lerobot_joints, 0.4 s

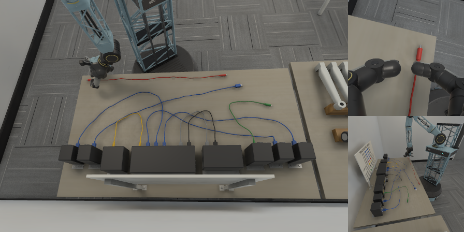R joints 54 52 -2 134 57 -43 91, 199 -507 66, -33 -58 -74, -91 39 9, 15, tips 0 -20 157, 30 122 160, 0 18 160, -30 122 160. Torso joints 569. Base. Camera 992 -383 976, -36 14 -92, 53 85 -7
{"j1.pos": 54.2, "j2.pos": 51.7, "j3.pos": -2.3, "j4.pos": 134.3, "j5.pos": 56.8, "j6.pos": -43.4, "j7.pos": 91.1, "grip.pos": 10, "thumb_x.pos": 0.0, "thumb_y.pos": -20.0, "thumb_z.pos": 157.3, "index_x.pos": 30.3, "index_y.pos": 121.6, "index_z.pos": 159.8, "middle_x.pos": 0.0, "middle_y.pos": 18.2, "middle_z.pos": 160.0, "ring_x.pos": -30.3, "ring_y.pos": 121.9, "ring_z.pos": 159.5, "t1.pos": 568.6, "forward.pos": 0.0, "left.pos": 0.0, "turn_left.pos": 0.0}

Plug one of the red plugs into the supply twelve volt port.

{"j1.pos": 55.5, "j2.pos": 53.5, "j3.pos": -2.9, "j4.pos": 134.0, "j5.pos": 60.0, "j6.pos": -43.3, "j7.pos": 93.6, "grip.pos": 10, "thumb_x.pos": 0.0, "thumb_y.pos": -19.3, "thumb_z.pos": 156.9, "index_x.pos": 30.3, "index_y.pos": 124.7, "index_z.pos": 156.8, "middle_x.pos": 0.0, "middle_y.pos": 18.1, "middle_z.pos": 160.3, "ring_x.pos": -30.3, "ring_y.pos": 125.9, "ring_z.pos": 156.1, "t1.pos": 568.7, "forward.pos": 0.0, "left.pos": 0.0, "turn_left.pos": 0.0}
